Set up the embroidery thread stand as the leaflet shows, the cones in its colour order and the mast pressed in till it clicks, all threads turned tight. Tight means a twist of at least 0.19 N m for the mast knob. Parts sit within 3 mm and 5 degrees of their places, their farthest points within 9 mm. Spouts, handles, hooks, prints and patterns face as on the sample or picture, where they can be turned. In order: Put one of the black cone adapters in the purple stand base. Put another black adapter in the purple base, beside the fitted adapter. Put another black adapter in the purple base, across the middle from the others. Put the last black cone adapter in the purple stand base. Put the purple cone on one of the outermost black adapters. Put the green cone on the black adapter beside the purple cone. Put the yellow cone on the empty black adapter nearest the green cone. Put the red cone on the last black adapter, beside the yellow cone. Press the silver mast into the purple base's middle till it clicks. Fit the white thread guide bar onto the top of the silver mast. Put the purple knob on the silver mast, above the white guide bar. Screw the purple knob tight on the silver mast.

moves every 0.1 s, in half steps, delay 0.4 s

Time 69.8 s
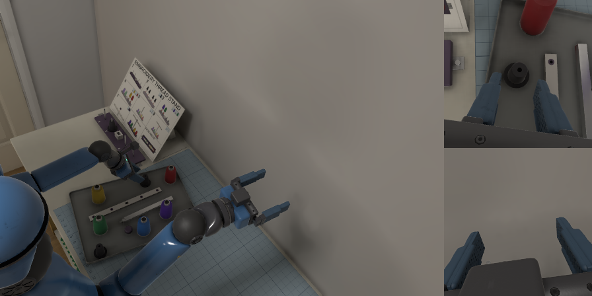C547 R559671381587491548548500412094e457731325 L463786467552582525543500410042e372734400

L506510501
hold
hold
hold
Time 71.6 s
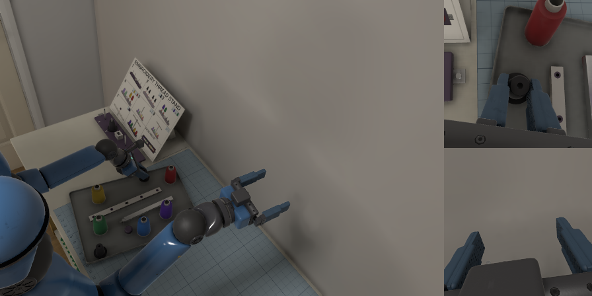C547 R559672381587491548548500412094e457731325 L466786473552582526544500410025e376734404

L448458578500490502500
L446464580500490500500
L443470584500488500500
L443476584500488500500
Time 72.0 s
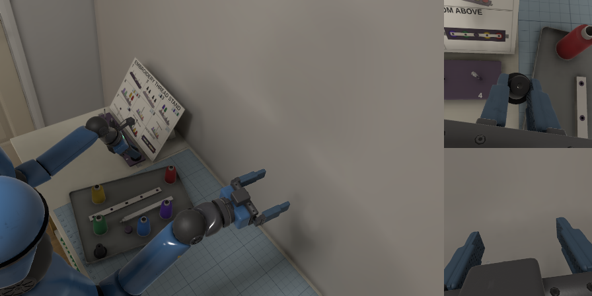C547 R559672381587491548548500412094e457731325 L453773491550582529551500414025e378733409

L441480585502490500500
L441486585502490500500
L441492585500488500500
L441498585500488500500
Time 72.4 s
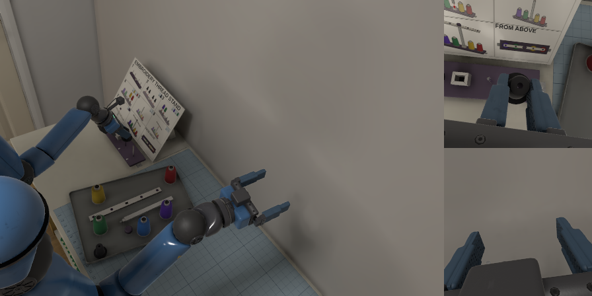C547 R559672381587491548548500412094e457731325 L442767506548582532557499418025e379732415

L443504586502490502500
L443512586502492502500
L443520582500492500500
L444528578500492500500
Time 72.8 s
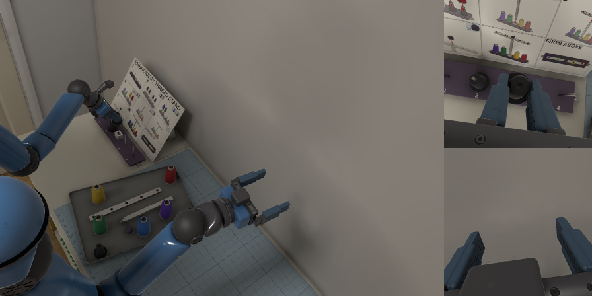C547 R559672381587491548548500412094e457731325 L428764528545582536564499423025e379728430

L454530565502492500500
L468530545
L482522523
L495510507
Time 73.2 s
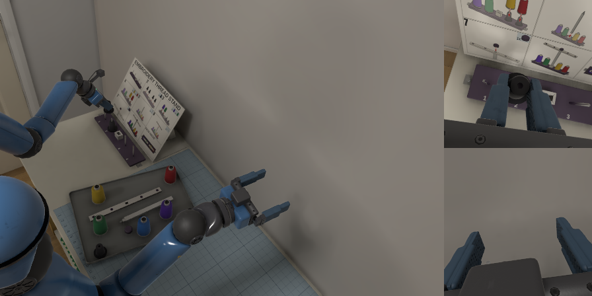C547 R559672381587491548548500412094e457731325 L417768544542582539568499427025e378723441

hold
hold
hold
L500506498498500500500
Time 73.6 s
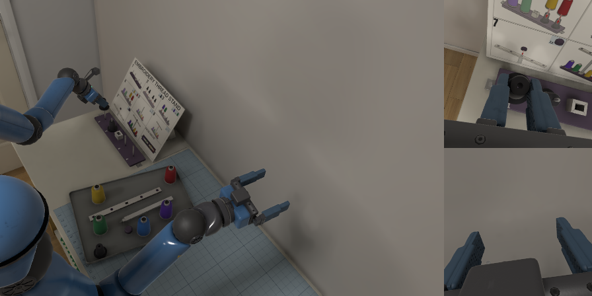C547 R559672381587491548548500412094e457731325 L410774552541582540570500428025e376718450

L502514498
L502518498500500498500
L500522498
L498532498
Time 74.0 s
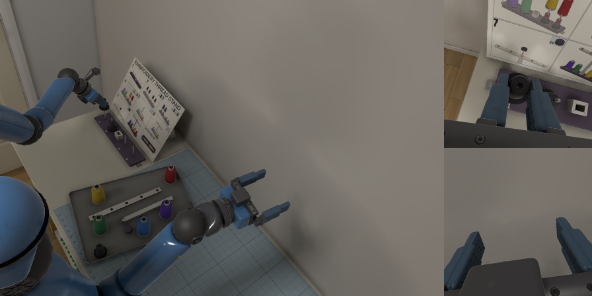C547 R559672381587491548548500412094e457731325 L410774552541582540570500428025e377718449

L500542498
L500550498
L500552498498500500500
L500544498
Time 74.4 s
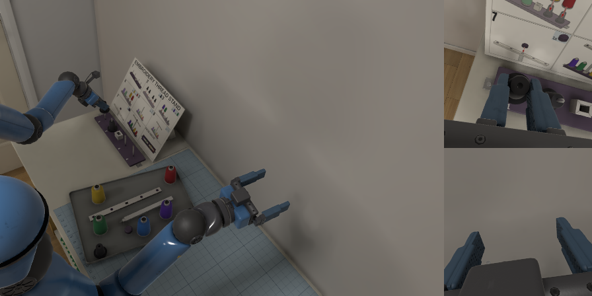C547 R559671381587491548548500412094e457731325 L411780552542581541570500429025e377718450

L500532498
L500518498
hold
hold
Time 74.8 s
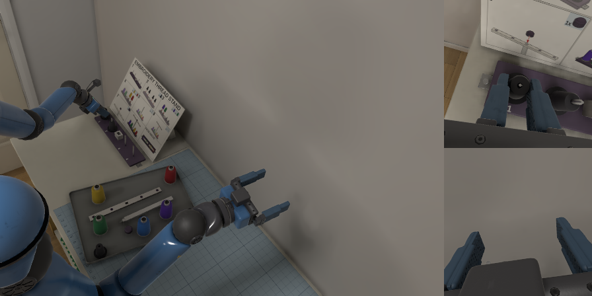C547 R559672381587492548548500412094e457731325 L411789552542582540570499429025e377716453

hold
L500500500500500500500
hold
hold
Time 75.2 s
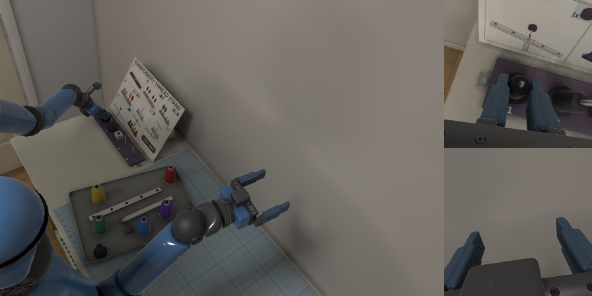C547 R559671381587491548548500412094e457731325 L411792552542581540570499429025e377714455

hold
L500500500500500500512
hold
hold
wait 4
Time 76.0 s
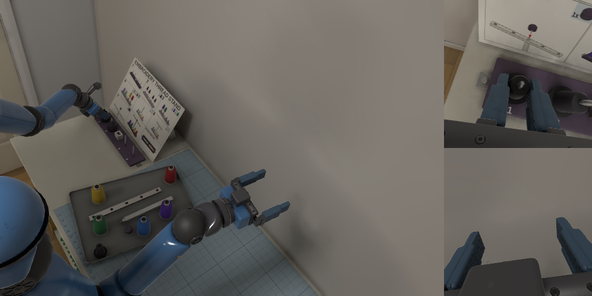C547 R559672381587491548548500412094e457731325 L411792552542581540570499429025e377714455

L500478500
L503454496
L506440475
L513436449498500500505
L517444426498500502500
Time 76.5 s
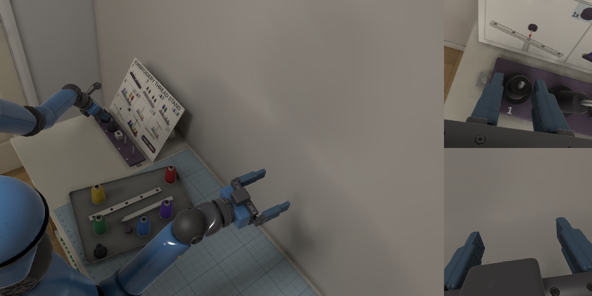C547 R559672381587491548548500412094e457731325 L411792552542581540570499429037e377714455

L521454410
L524462405498500502500
L527464403496500501500
L532464408493500503500
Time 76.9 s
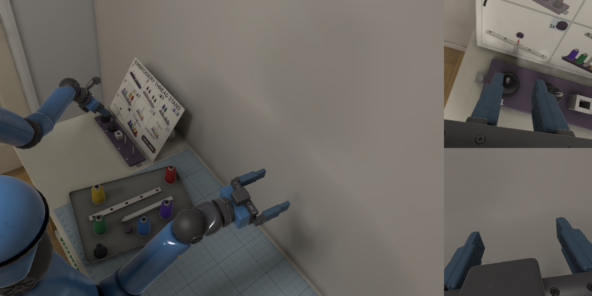C547 R559672381587491548548500412094e457731325 L412781547542582540570499429037e377721445

L539462411493502505500
L547458417493506505500
L552456420491512507500
L557456427488520510500
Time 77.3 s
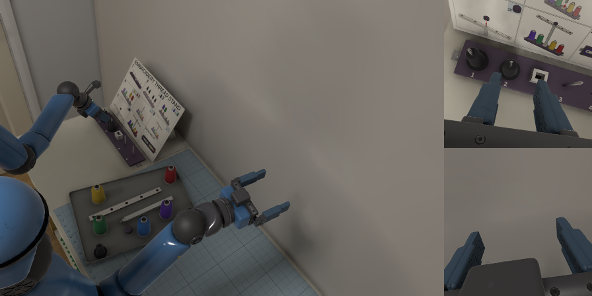C547 R559672381587491548548500412094e457731325 L418770524540583539571499429042e376731423

L562454434488528512500
L564454436488532512500
L562456432488534510500
L556466422490536509500
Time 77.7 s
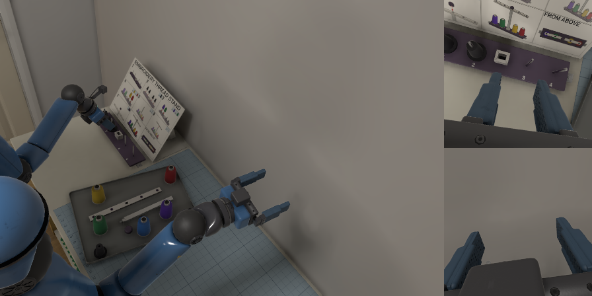C547 R559672381587491548548500412094e457731325 L426762508538586533568499426042e377732417

L544480408491536507500
L527492399493536505500
L514504395493536503500
L504516393494538499500
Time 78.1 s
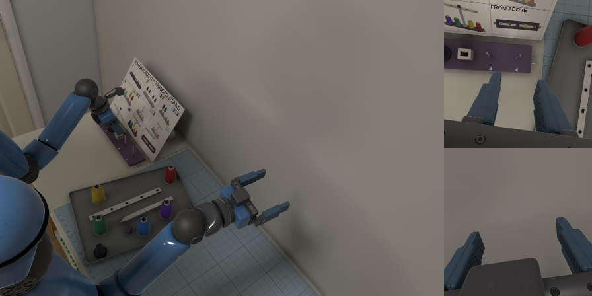C547 R559672381587492548548500412094e457731325 L441751492535592516547497412042e384730420

L498524394496538497500
L491528397499536496500
L485532400501534494500
L481534399501534494500
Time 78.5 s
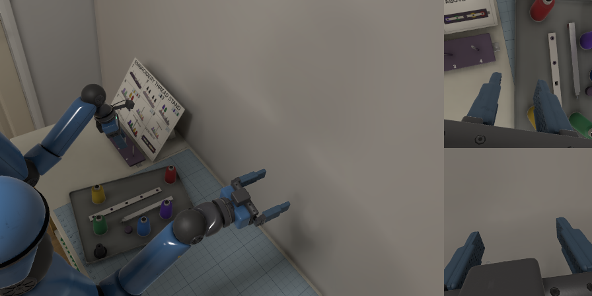C547 R559672381587491548548500412094e457731325 L446750473534594504526494404042e383732415

L478536401501534492500
L478538405503532492500
L478538405503532492500
L478536405501530492500
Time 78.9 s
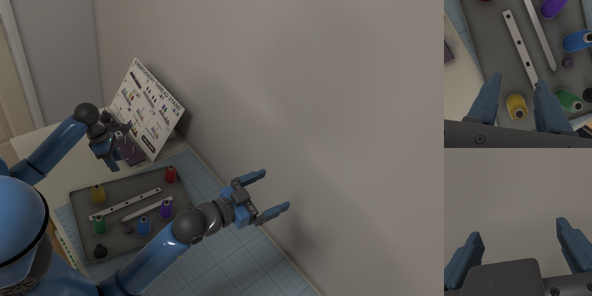C547 R559672381587491548548500412094e457731325 L445756450536593494498494400042e373734401

L478536405501528494500
L478540405501528494500
L480544405499526494500
L487550411499522496500
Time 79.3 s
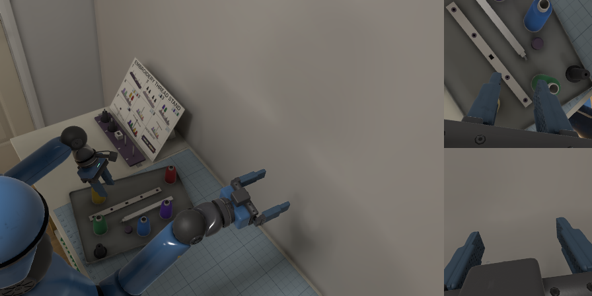C547 R559671381587491548548500412094e457731325 L440764428539591487473497404042e357732388

L493556420497520495500
L504554442497514495500
L512546467498508498500
L513528486
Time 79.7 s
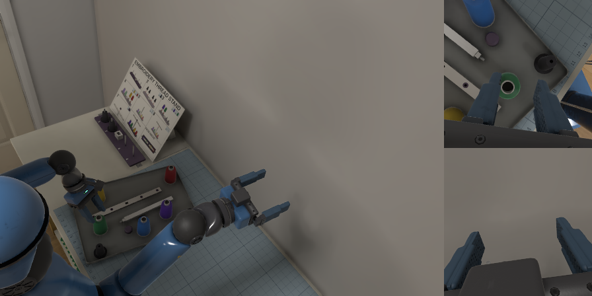C547 R559671381587491548548500412094e457731325 L435775405539589478452500412042e338727386

L505510495
hold
hold
hold
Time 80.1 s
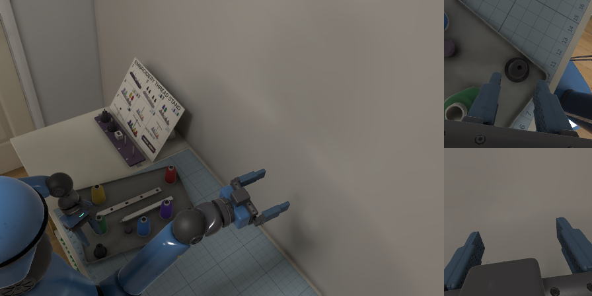C547 R559671381587491548548500412094e457731325 L436785394539588474444500417042e336727390

L500500500
L502504498
L511514496
L515522493
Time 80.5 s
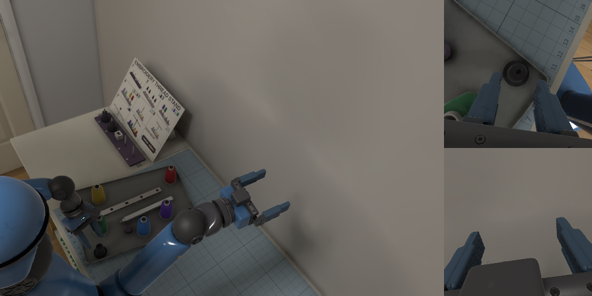C547 R559671381587491548548500412094e457731325 L436786394539588474444500417042e336727390

L515526493
L514528492
L511524494
L507516495
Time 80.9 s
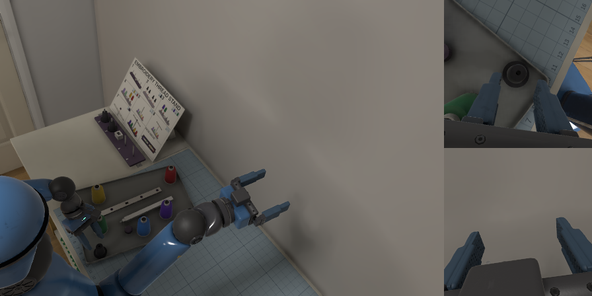C547 R559672381587491548548500412094e457731325 L437787393539588474444500417042e337727391

L505508497
hold
hold
hold
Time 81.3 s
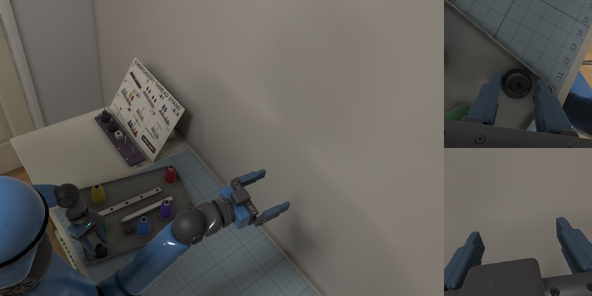C547 R559672381587492548548500412094e457731325 L441794391539588474444500417042e340729394

hold
hold
L498500502
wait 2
L500498500500498500478
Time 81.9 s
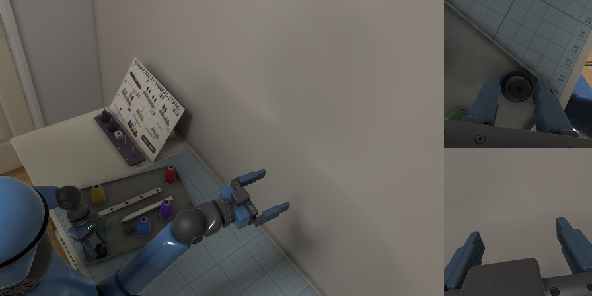C547 R559672381587491548548500412094e457731325 L441794391539588474444500417042e340729394

hold
hold
hold
hold
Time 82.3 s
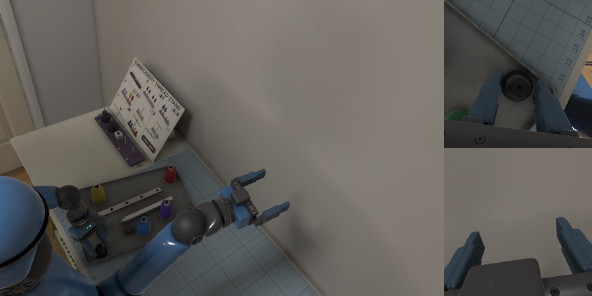C547 R559672381587491548548500412094e457731325 L441794391539588474444500417042e340729394

hold
L500500500500500500492
L500482500
L500460500
L510448522500498500500
L525446553500494500500
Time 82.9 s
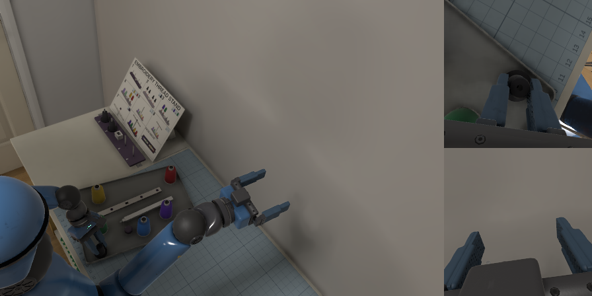C547 R559672381587491548548500412094e457731325 L441794391539588474445500417025e340729394

L536458577500492500500
R502500500 L542476588500490502500
L545488595500488502500
L546494597502486500500
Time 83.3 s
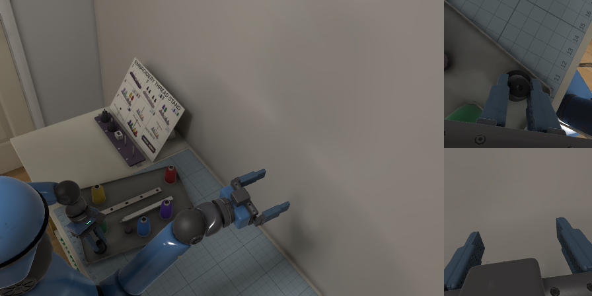C547 R559671381587491548548500412094e457731325 L442787393539588474445500416025e340729393

L544494597502484500500
L542494597502484500500
L538494598502484500500
L536492599500484500500
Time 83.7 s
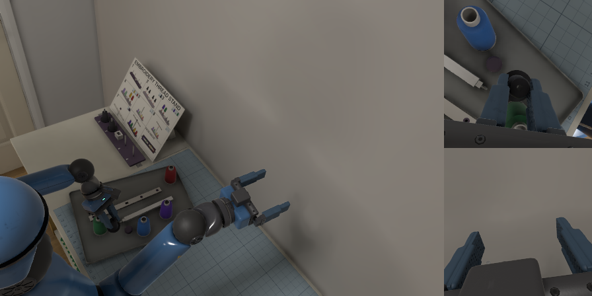C547 R559672381587492548548500412094e457731325 L451781415541588477453499412025e358733392

L533492601500482500500
L529492602502482500500
L523492603502482500500
L519490605500482500500
